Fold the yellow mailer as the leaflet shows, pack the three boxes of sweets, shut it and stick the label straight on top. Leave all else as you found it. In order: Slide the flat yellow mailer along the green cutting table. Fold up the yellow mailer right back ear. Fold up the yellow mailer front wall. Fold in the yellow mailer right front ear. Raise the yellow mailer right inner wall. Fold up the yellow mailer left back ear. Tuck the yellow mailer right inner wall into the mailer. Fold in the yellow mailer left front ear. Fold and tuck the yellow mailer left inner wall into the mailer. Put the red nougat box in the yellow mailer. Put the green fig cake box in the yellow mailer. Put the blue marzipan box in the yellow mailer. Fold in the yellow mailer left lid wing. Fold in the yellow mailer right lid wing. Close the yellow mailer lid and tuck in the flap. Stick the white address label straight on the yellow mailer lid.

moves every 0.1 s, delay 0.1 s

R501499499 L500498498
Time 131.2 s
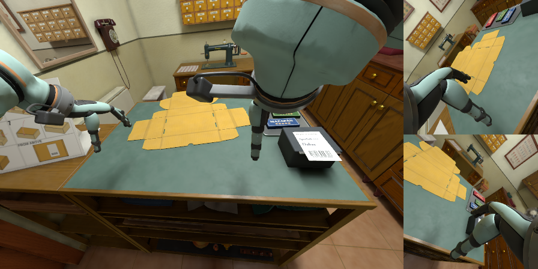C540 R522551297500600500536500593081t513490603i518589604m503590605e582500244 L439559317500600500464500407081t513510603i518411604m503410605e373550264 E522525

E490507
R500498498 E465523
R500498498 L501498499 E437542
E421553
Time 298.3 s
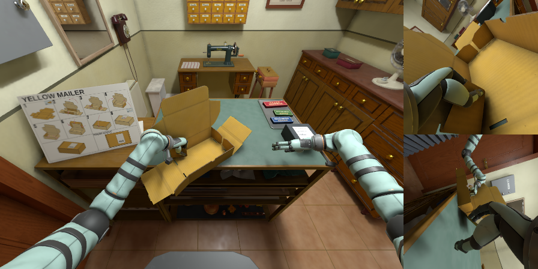C545 R587627348463582544407463492059t512504604i518575605m504575605e616596262 L480639354509599513431516430000t526469602i517466602m505472599e425617271 E500540

hold
Re502495501
Re506489501
Re508486501
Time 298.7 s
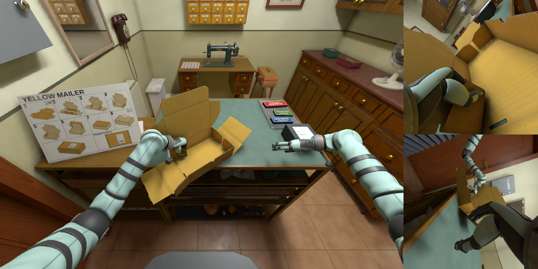C545 R587628348463582544407463492058t512504604i518575606m504575605e617596262 L480639354509599514431516430000t526469602i517466602m505472599e425617271 E500540

Re507488502
hold
hold
hold
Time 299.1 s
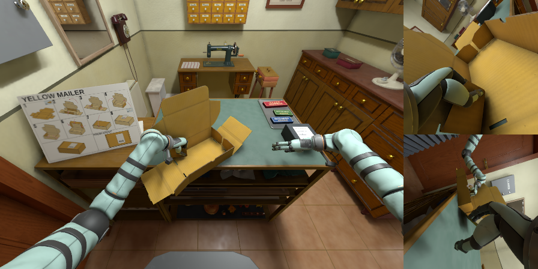C545 R587627348463582544407463492058t512504604i518575606m504575605e620591262 L480639354509599514431516430000t526469602i517466602m505472599e425617271 E500540

L499499500501501500500
L499499500501503500500
L499499501501505500500
L500499502501507500500
L500499504502509501500
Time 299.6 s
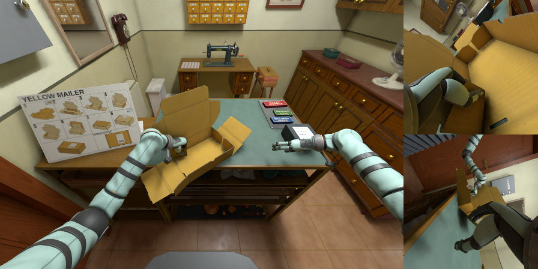C545 R587627348463582544407463492058t512504604i518575606m504575605e619591262 L480639354509599513428516433000t526469602i517466602m505472599e425616272 E500540

L500499505502511501500
L501500505502513501500
L502499505502514501500
L502499505502514501500
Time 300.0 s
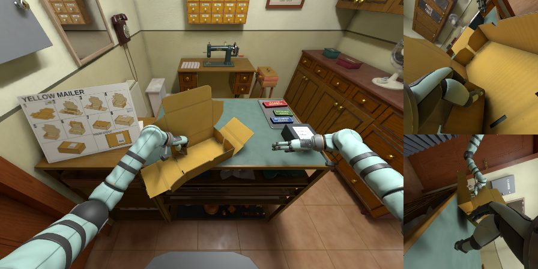C545 R587627348463582544407463492058t512504604i518575606m504575605e619591262 L481639357510599513417516446000t526469602i517466602m505472599e424613276 E500540

L503499505503515501500
L503499504503515501500
L504499504502515501500
L504499503502513501500
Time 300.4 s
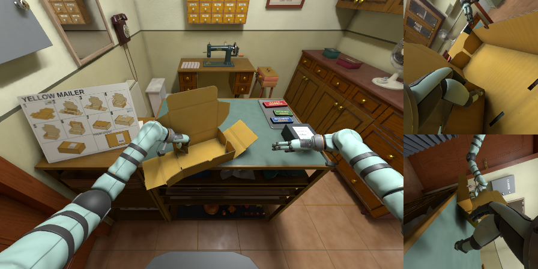C545 R587627348463582544407463492058t512504604i518575606m504575605e619591262 L483639359511599513407515466000t526469602i517466602m505472599e426608281 E500540

L504499502502512501500
L503499502502510501500
L502499501502508501500
L501499500502505500500
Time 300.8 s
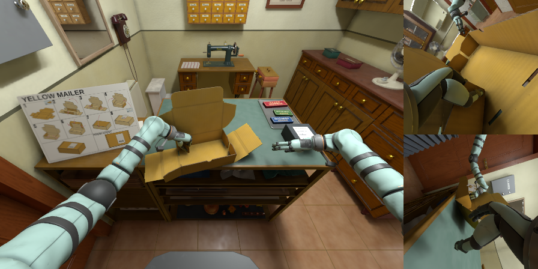C545 R587627348463582544407463492058t512504604i518575606m504575605e620591261 L485639360511599512402513483000t526469602i517466602m505472599e430604286 E500540

L501498500502503500500
hold
L499499499
R499498499 L499499499501500500500
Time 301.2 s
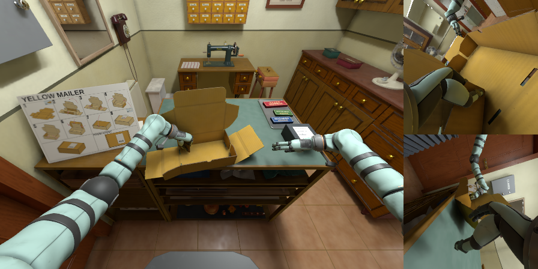C545 R587627348463582544407463492058t512504604i518575606m504575605e620591261 L485639361512599513401513489000t526469602i517466602m505472599e431602288 E500540

hold
hold
hold
R499498498 L499499498 B500499501
R498498497 B500498502
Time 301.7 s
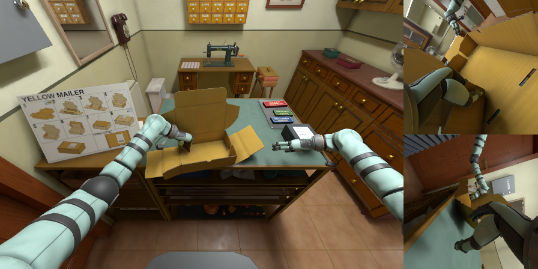C545 R587627348463582544407463492058t512504604i518575606m504575605e620591261 L485639361511599513401513489000t526469602i517465603m505472599e431602288 E500540

R498498495501501500500 L498499498501501500500 B501496503
R499499493 B502494505
R499499493500501500500 L499499498501501500500 B502492507
R499499492500502500500 L499499497 B503491508
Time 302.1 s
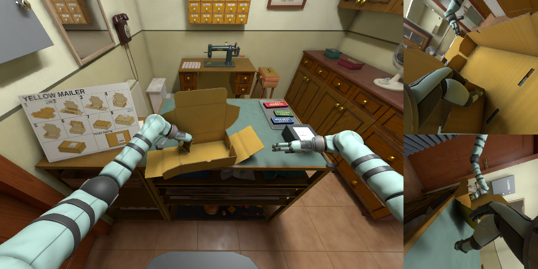C545 R587627346464582545407463492058t512504604i518575606m504575605e621591259 L485639361511599513401513491000t526469602i517465603m505472599e431602288 E500540

R498498491500502500500 L499499496500502500500 B503490509
R497498489500502500500 L499499497500502499500 B504489510
R496498488500502500500 L499499497501502499500 B504488511
R496498488500502500500 L498499496501502500500 B504486512
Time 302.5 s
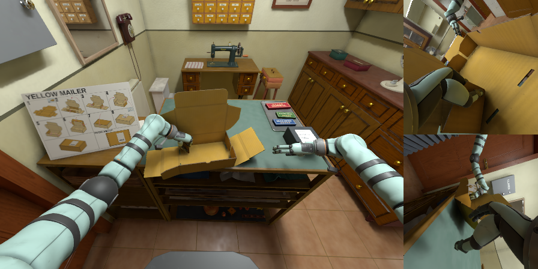C545 R587627342465582546407463495058t512504604i518575606m504575605e623592254 L485639360512599512401513493000t526469602i517465603m505472599e431602288 E500540

R496499488500503500500 L498499496501503500500 B504486513
R497499486500503500500 L499499496501503500500 B504485513
R496498486500502500500 L498499496501502500500 B505485513
R495498486500502500500 L498499496501502500500 B505485514
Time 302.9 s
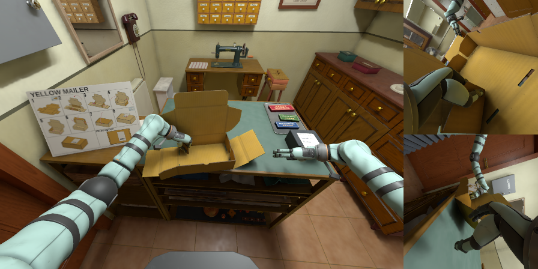C545 R585627337468582547407464499058t512504604i518575606m504575605e625592247 L484639358512599512401513497000t526469602i517465603m505472599e430602287 E500540

R495499487500503501500 L498499497500503499500 B505485514
R495498487500503500500e505496487 L497499496500503499500 B504485514
R495498487500502500500e505495488 L497499496501502500500 B504485513
R495498487500502500500 L497499496501502500500 B504485513
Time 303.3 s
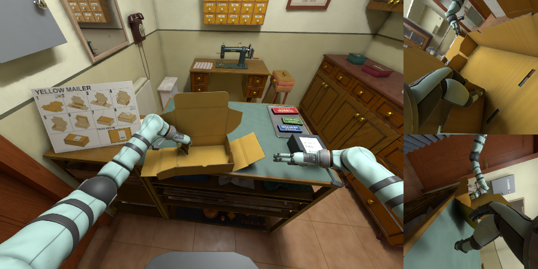C545 R584627332470582548407464504058t512504604i518575606m504575605e628591241 L484639357513599511401513501000t526469602i517465603m505472599e430602287 E500540

R495498488500502500500 L498499497501503500500 B504486512
R495499489500502500500 L498499497 B504488511
R495499490500502500500 L498499497501502499500 B504489510
R495498491500502500500 L497499497501502499500 B503490510
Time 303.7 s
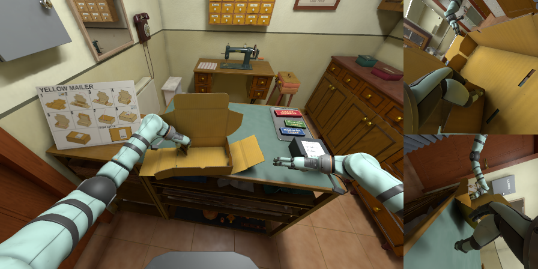C545 R582627327471582549407463507058t512504604i518575606m504575605e629589236 L483639356513599511401512505000t525469602i517465603m505472599e429602287 E500540

R496498492 L498499497 B503491508
R497498492500501500500 L498499497501501500500 B503492507
R497498494 B502494505
R498499496500501500500 B501496504
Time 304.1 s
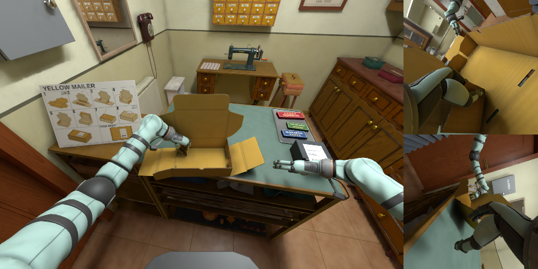C545 R581627324472582550407463509058t512504604i518575606m504575605e630589232 L483639355514598511401513508000t526469602i517465603m505472599e429602287 E500540

R498498497 B501497503
hold
hold
hold
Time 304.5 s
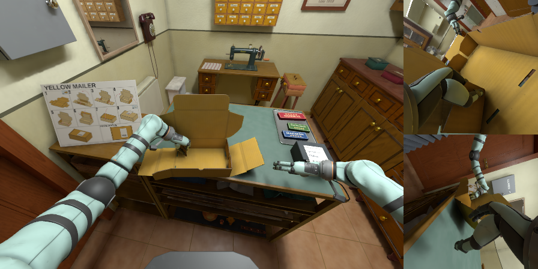C545 R580627323473582550407463510058t512504604i518575606m504575605e630588231 L483639355514599511401513508000t526469602i517465603m505472599e429602287 E500540

R497500504500499500500 L499499499500500500500
R495501511500497500500
R493503520500495501500
R491505527501493501500
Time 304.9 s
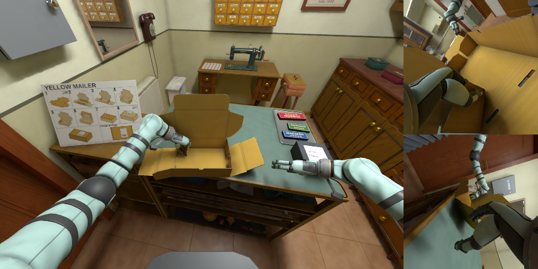C545 R579628325472582549407463508058t512504604i518575606m504575605e629590234 L483639355513599510401512508000t525469602i517465603m505472599e429602288 E500540

R489506530501493501500 L499499499
R489505531500493500500
R489505530500492500500
R489505528501493501500
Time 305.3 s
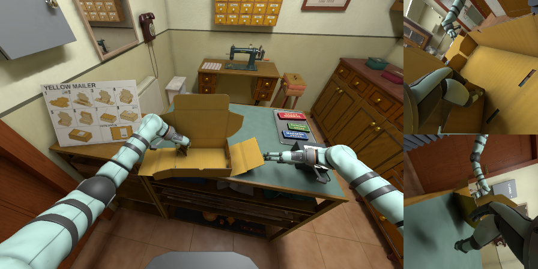C545 R575631338465581546408462497058t512504604i518575606m504575605e622596250 L483639355513599510401512508000t525469602i517465603m505472599e429602287 E500540

R492503522501495500500
R494501514500497500500
R497499506500499500500
hold
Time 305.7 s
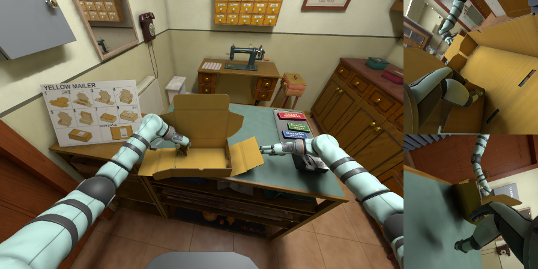C545 R572633348460581543409460489058t512504604i518575606m504575605e615597263 L483639355513599510401512508000t526469602i517465603m505472599e429602287 E500540

R499498499
hold
hold
R496495499 L499500499
R492490499500500499500 L499501499
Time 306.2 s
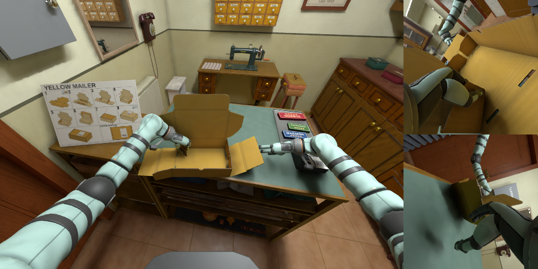C545 R571633349460581543409460489058t512504604i518575606m504575605e614597263 L483639355513599510401512508000t525469602i517465603m505472599e429602287 E500540

R486485499 L499502499
R480481499501500499500e503493503 L499503499
R475479500501500499500
R473479500500500498500
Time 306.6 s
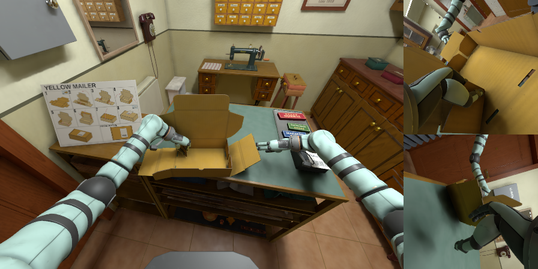C545 R566628349461581544408462489058t512504604i518575606m504575605e615595264 L483639355513599510401512508000t525468602i517465603m505472599e429602288 E500540

R472480499
R472481499500500498500t500499500i500501500m500501500
R471484500500500497500
R470487500500500497500t500498500i500502500m500503500
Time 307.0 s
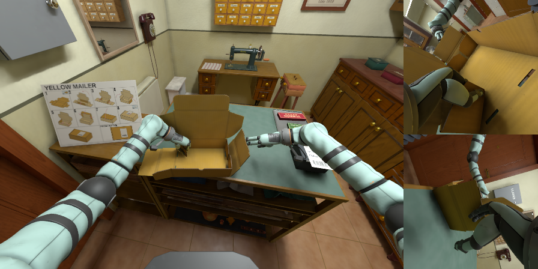C545 R554620349463582544407464489058t512504604i518575606m504575605e616592267 L483639355513599510401512508000t525468602i517465603m505472599e429602288 E500540

R469490499500500497500
R469493499499501496500
R469498499499502494500
R470504498500502493500
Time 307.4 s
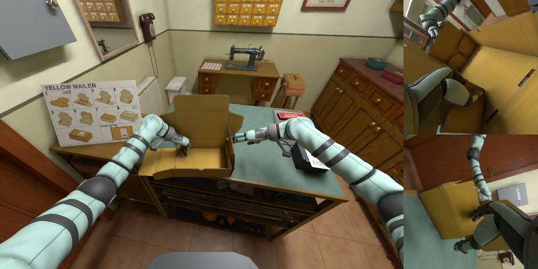C545 R541616349468584543405470490061t512502605i518576606m504576605e613590272 L483639355513599510401512508000t525468602i517465603m505472599e429602288 E500540

R473512498501503492500i500503499
R476518498502504490500m500499500
R483524498503504490500i501504499
R490526497504504491500t501502500i501502500m500498500
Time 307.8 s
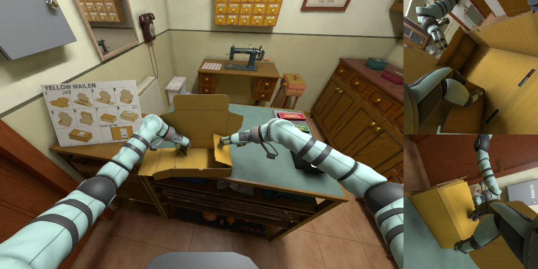C545 R530621349481587545402482495061t512502605i517574605m504577605e609589278 L483639355513599510401512508000t525469602i517465603m505472599e429602288 E500540

R497524497504504492500t501504500i501498500m500499500
R502520498504503493500t501509501i500491501m500498500e498505499
R504515499503503495500t501516500i500486500m500495500
R505512499502502496500t500508500i500493500m500497500
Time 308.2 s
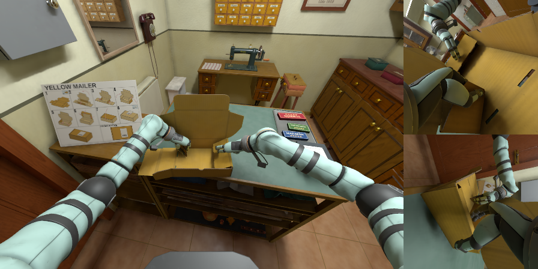C545 R529631348494586551400493499056t513506605i517574605m504576605e607592277 L483639355513599510401513508000t525469602i517465603m505472599e429602288 E500540

R503508500501501496500i501495500m500497500
R501505501501501496500t500503499i501494500m500494500
R499503501500501496500t500503499
R499502501500501496500t500504499i500493499m500495499
